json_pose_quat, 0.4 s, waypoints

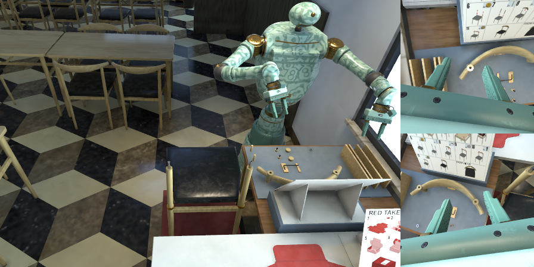R 564 -175 1194, 56 29 -78, 47 -88 0, 56. L 641 263 1137, 37 -10 -92, -27 -96 0, 56. Base. Camera 1651 -620 1976, -76 5 -65, 2 100 5
{"right": {"position": [0.564, -0.175, 1.194], "rotation": [0.079, -0.914, -0.229, -0.324], "gripper": 0.056}, "left": {"position": [0.641, 0.263, 1.137], "rotation": [0.027, 0.971, -0.132, 0.196], "gripper": 0.056}, "base": [0.000, 0.000, 0.000]}

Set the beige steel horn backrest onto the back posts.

{"right": {"position": [0.567, -0.176, 1.097], "rotation": [0.080, -0.916, -0.229, -0.319]}, "left": {"position": [0.642, 0.262, 1.040], "rotation": [0.027, 0.972, -0.131, 0.191]}}
